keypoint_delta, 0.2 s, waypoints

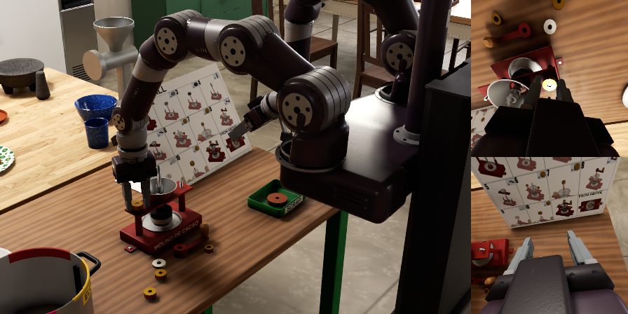R 22 739 1609, -57 70 43, 61 0 80, 70. L -234 802 1331, 1 100 0, -92 1 -38, 33. Base. Camera 1786, 0 45 89, 100 0 0

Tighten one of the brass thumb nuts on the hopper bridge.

R500500500 L501500500506500486490500512 B500500500
